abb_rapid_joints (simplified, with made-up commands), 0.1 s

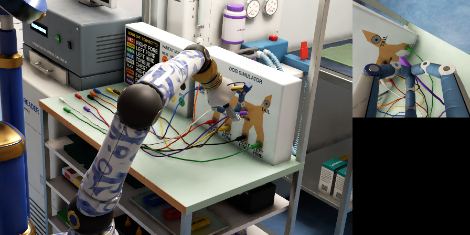R joints -99 -24 -69 102 -49 55 -136, 555 36 185, 64 -3 -77, -76 3 -64, 2, tips 0 -10 131, 9 3 133, -8 3 133. Torso joints 369. Base. Camera -536 -1068 842, 57 72 -40, 80 -60 5
MoveAbsJ [-98.6,-24.4,-69.2,102.4,-49.3,55.4,-136.1], v10, fine, tool0;
g_MoveTo 2.5;
Set_thumb [0.0,-9.5,130.8];
Set_index [8.9,3.0,133.4];
Set_middle [-8.4,2.7,133.4];
Set_torso [368.9];
Set_base [0.0,0.0,0.0];

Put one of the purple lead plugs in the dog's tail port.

MoveAbsJ [-109.7,-23.8,-80.9,97.1,-50.0,52.1,-139.4], v500, fine, tool0;
g_MoveTo 0.0;
Set_thumb [0.0,-10.5,131.9];
Set_index [4.3,2.7,130.7];
Set_middle [-4.4,2.5,131.2];
Set_base [0.1,0.0,0.0];
